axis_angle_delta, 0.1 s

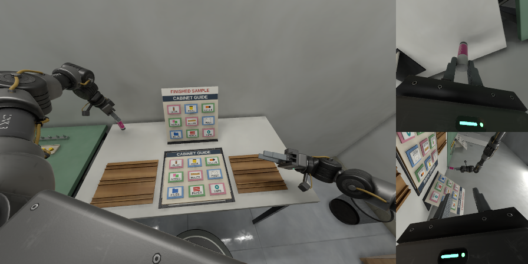R 479 -147 193, 1 100 0, -42 0 91, 50. L 563 642 122, 19 -15 -97, 41 91 -6, 26. Base. Head 16 47. Camera 127 22 638, 66 19 -73, 28 -96 0

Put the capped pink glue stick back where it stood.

right position: 0.0 0.0 0.1; rotation: 0.36 -0.79 0.50 0.1
left position: 2.2 0.8 -2.7; rotation: 1.00 -0.06 -0.01 3.6; gripper: 0.0
base: 0.0 0.0 0.0
